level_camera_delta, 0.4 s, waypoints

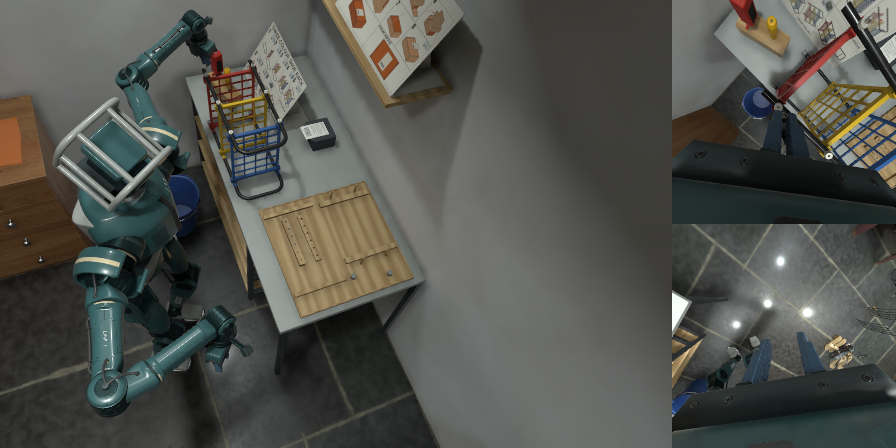R -122 1488 376, -1 96 -27, -28 -26 -93, 36. L -304 1441 1514, 11 98 15, 83 -1 -55, 8. Base. Camera 1854, 12 86 50, 99 -14 0

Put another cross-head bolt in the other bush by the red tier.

R500500500500501499500 L495515502500500501492 B499499500
